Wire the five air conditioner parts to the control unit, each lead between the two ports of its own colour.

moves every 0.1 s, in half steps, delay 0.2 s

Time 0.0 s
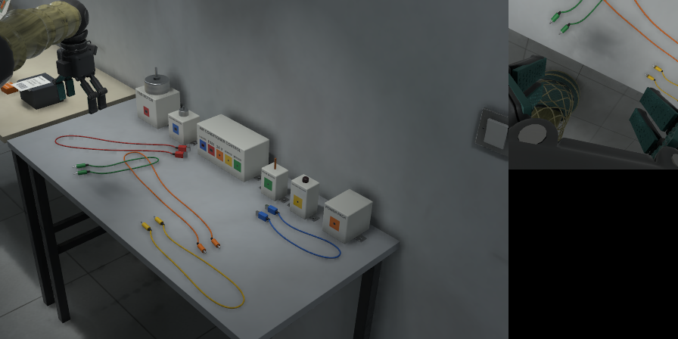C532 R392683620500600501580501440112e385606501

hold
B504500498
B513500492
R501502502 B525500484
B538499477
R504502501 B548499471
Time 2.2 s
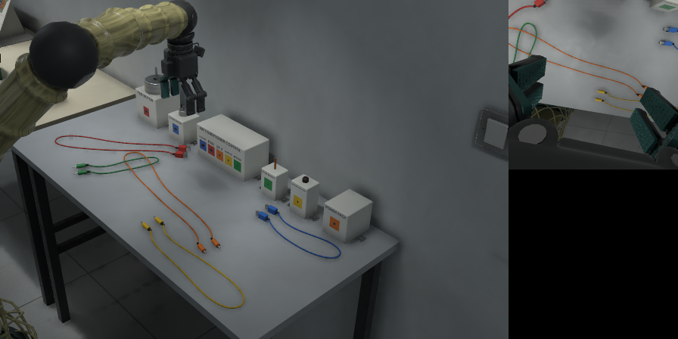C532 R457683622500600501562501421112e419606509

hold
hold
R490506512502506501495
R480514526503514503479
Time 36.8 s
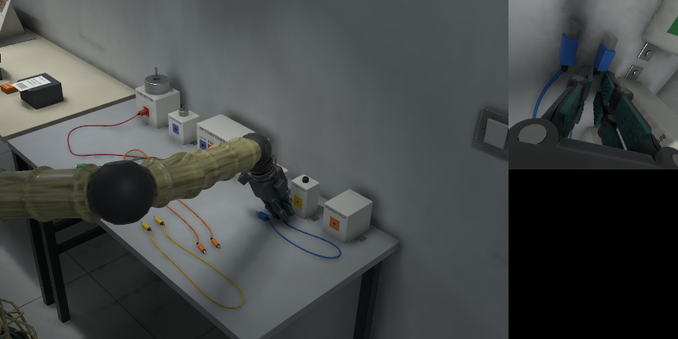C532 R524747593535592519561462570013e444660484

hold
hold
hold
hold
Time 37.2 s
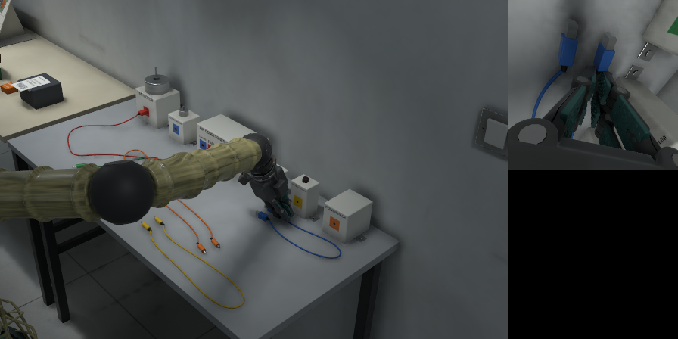C532 R524747593535592519561462570006e444660484

hold
R498490501
R498480499498500501500
R493474494491500508500
R487478488484502514500
R482488482474500519500
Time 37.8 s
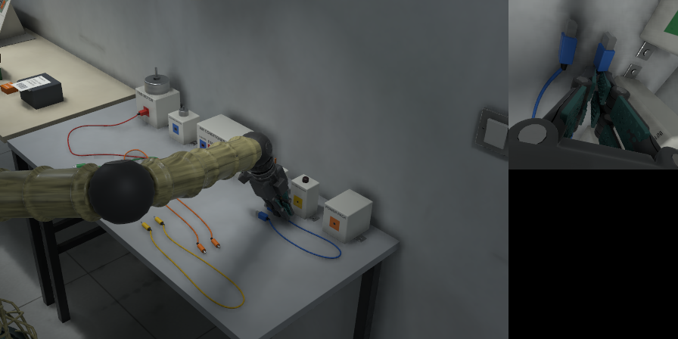C532 R524745593534592518561464570006e444658485

R480494476468500526500
R476496474466500530500e513482556
R476498474466500530500e515488558
R476500474465500529500e513488562
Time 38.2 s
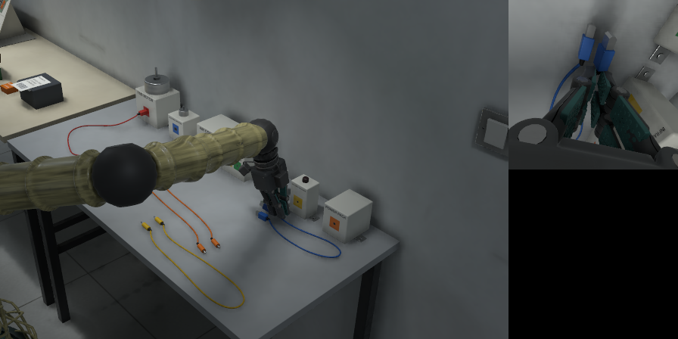C532 R520742589518598499565489575006e446653494

R476500474465500529500e512490566
R476498474465502527500e512492566
R476498474465502527500e513498564
R481504478470500525500
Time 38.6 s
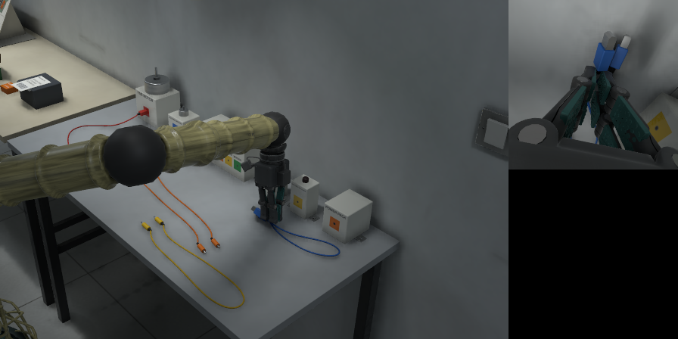C532 R515742583496597475564521574006e448651507

R484512483476500520500
R490518491486500513500
R495520496
R500516500498500501500
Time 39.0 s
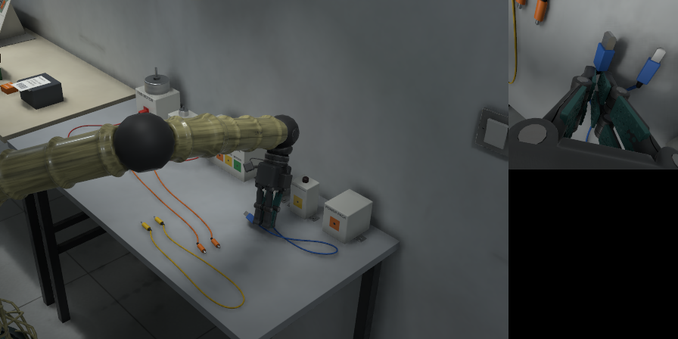C532 R511744579481588457559546567006e451652517

R501510502501500498500
R498506506509500492500
R496506507516500486500
R496506507522500481500
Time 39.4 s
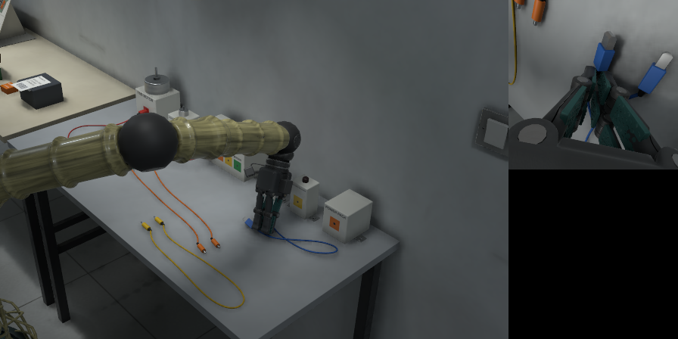C532 R511747579481588457558546567006e451653516

R496508507523500479500e488502434
R494508507523500479500
R492508506524500480500
R492510506522500481500
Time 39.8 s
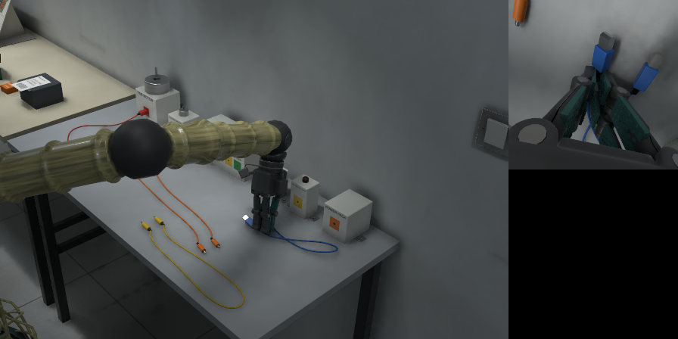C532 R511748580493595470563527573007e448652504

R492510506521500483500
R492512506518500487500
R493512504513500489500
R495510505506500493500
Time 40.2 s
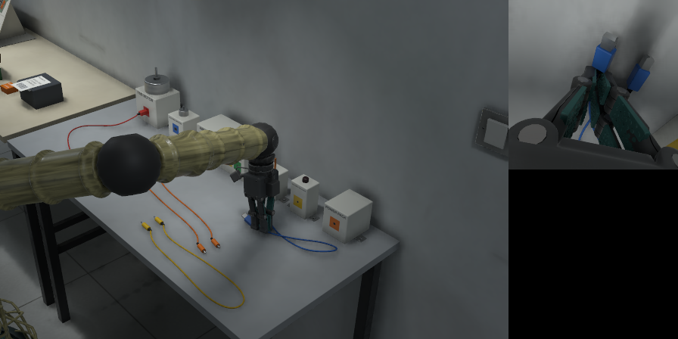C532 R510748581507599486566506575006e445653492

R495508503
R497498503500500500500
R498486501e498502493
R498462501
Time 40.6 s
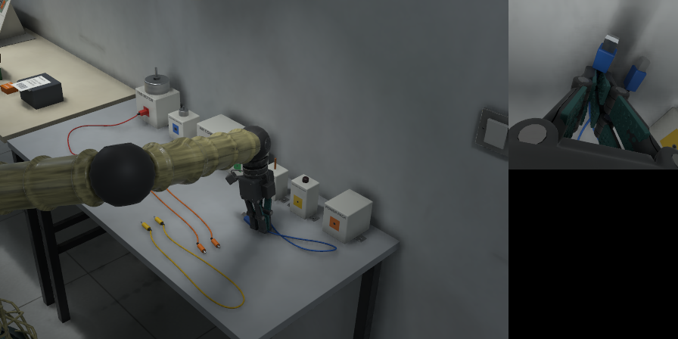C532 R509748581511599491566500575005e444654489

R497444503
R488440513500506500500
R476450526498514499500
R457468550498524499500e501472534
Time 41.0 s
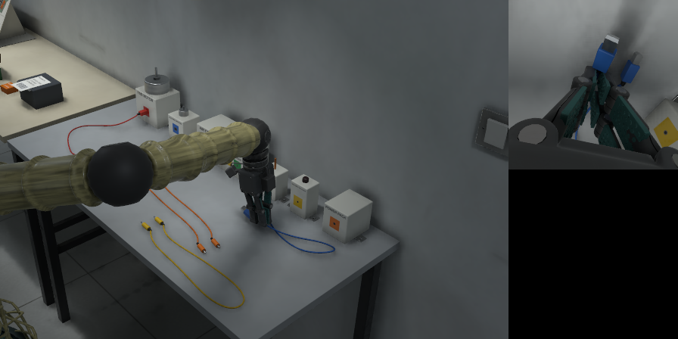C532 R509740582511599491566500575005e443650488

R436482571498534501500e505470554
R426492583498540501500e507466571
R422496590498544499500e505464578
R420498590498544499500e504466582
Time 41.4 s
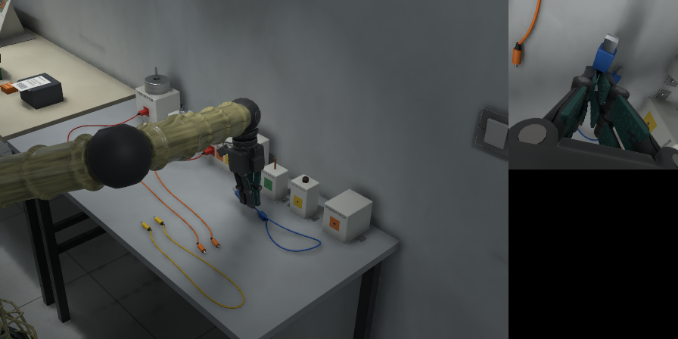C532 R498734594508599488581501559005e443643499

R420496590498544501500e501468584
R421496588499544502500e499470583
R421498588499544502500e497472584
R420498590499544502500e492474585
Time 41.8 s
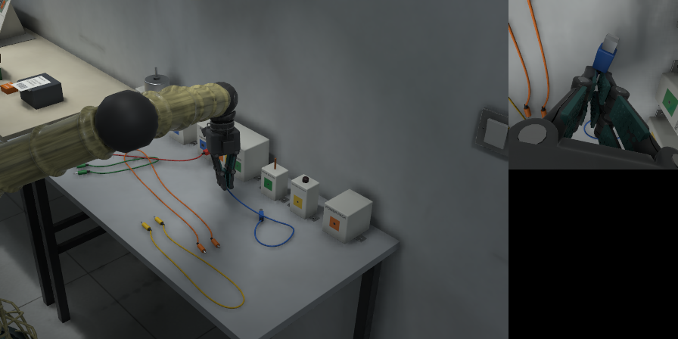C532 R481733614503599484596502529005e443636518

R422496590499544502500e490478585
R422496590499544502500e488480584
R420496590499544502500e485482583
R420498590501544502500e483484582
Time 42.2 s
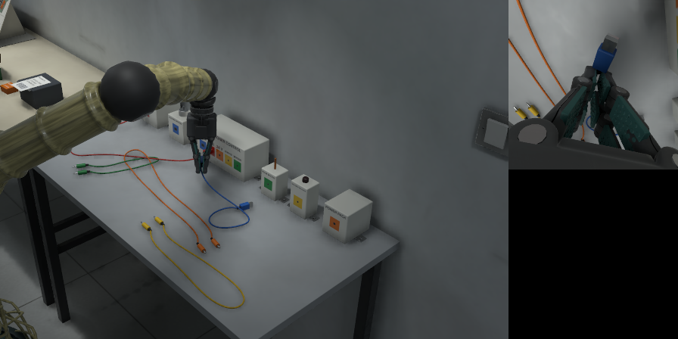C532 R464732634497598483600503496005e441630537

R422498590501544502500e479484579
R423496588501544502500e477486581
R423496588499544502500e474488578
R422496590501544502500e472488577
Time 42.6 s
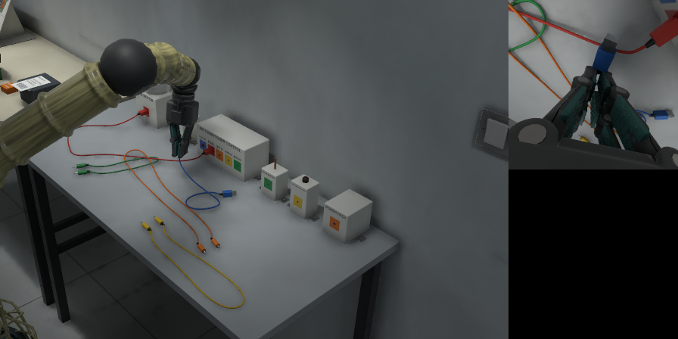C532 R446732654490598485593504463005e436627556

R425498589501544502500e470490575
R438504580501538502500e474496568
R458512567501530502500e482506557
R486522550502518501500e492516543
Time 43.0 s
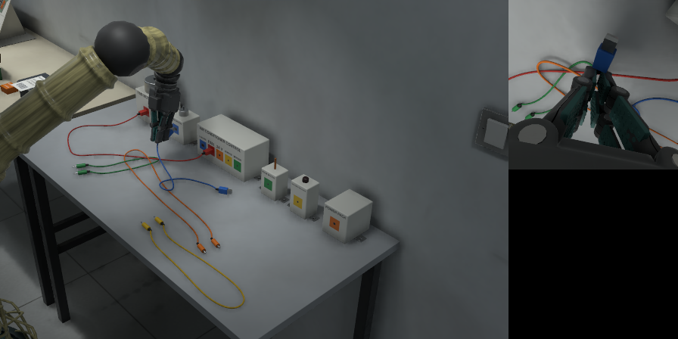C532 R429731673484598489576505435005e430624573

R507528533502508501500
R513524518
R512516510
R507506504
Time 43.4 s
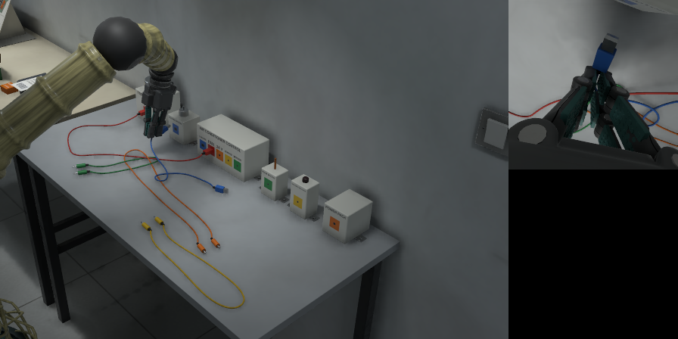C532 R427736683482598491568506427005e429628581

hold
R500500500
hold
hold
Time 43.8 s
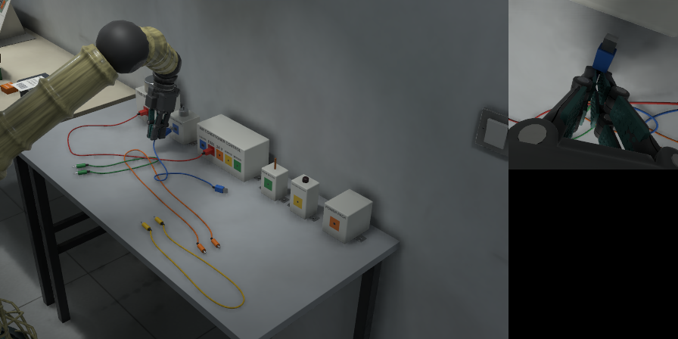C532 R428738684482598492568506427005e429629581

hold
hold
R501500498
hold
R500500500
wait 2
R491494495
R479490494502500501500
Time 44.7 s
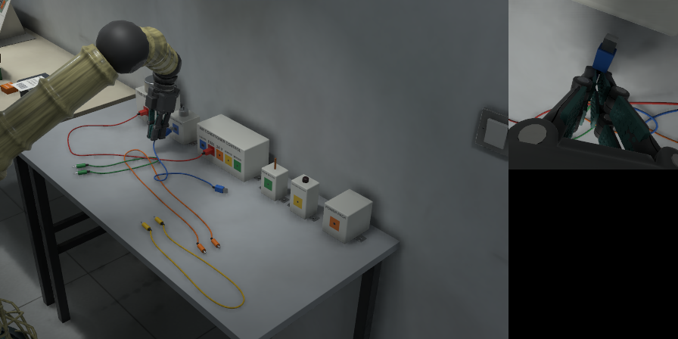C532 R428738684482598492568506427005e429629581

R452488501504500501500
R428492511505500504500e489486501
R427506516507500504500e493496509
R441522516505500504500e496504515
